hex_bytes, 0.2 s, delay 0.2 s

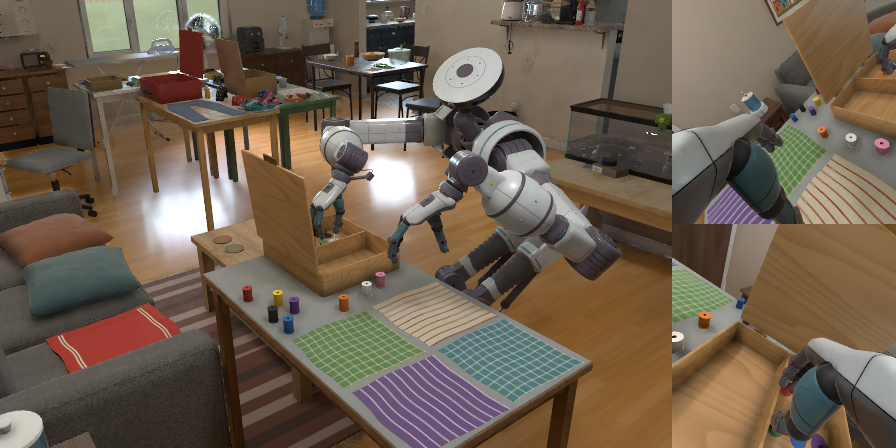R -47 798 1789, 0 100 0, -83 0 -56, 40, tips 21 28 153, 30 88 155, 6 88 155. L 199 696 1418, 0 100 0, 97 0 25, 119, tips 21 13 152, 30 -130 154, 6 -130 154. Base. Camera 915, -1 40 92, 100 3 0

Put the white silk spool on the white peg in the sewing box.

A0A82B7FD8087F3845A3B80080080080080D8007FF80F801800800800800800800000800800800800800800800800800800800800
